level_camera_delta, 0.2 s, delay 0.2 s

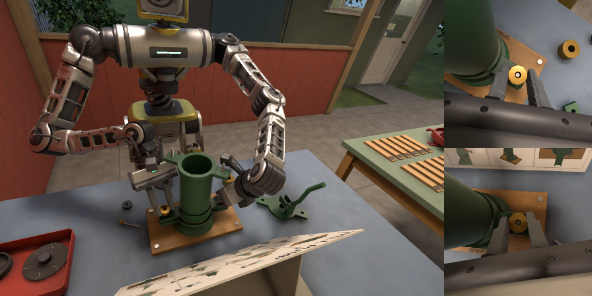R -101 485 376, 36 82 -45, -79 0 -62, 27. L 54 484 433, -38 82 44, 76 0 65, 28. Base. Camera 570, 6 58 81, 99 -11 0

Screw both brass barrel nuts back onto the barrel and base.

R500501500501498500511 L500500500500498500510 B500500500
